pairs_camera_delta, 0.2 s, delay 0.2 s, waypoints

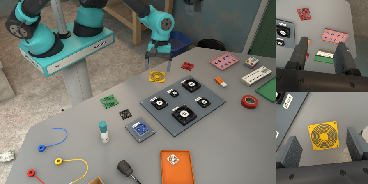R 87 -110 1028, -5 90 42, -99 -10 10, 84. L 251 -363 1049, 11 80 59, 76 -45 47, 50. Camera 1562, 0 -71 -70

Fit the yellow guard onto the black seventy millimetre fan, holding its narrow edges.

R: position x=+0 y=+20 z=+20 rotation rx=+0.0 ry=+0.1 rz=-0.1 | L: position x=+1 y=+1 z=+1 rotation rx=-0.3 ry=+0.7 rz=+0.0 grip=+1
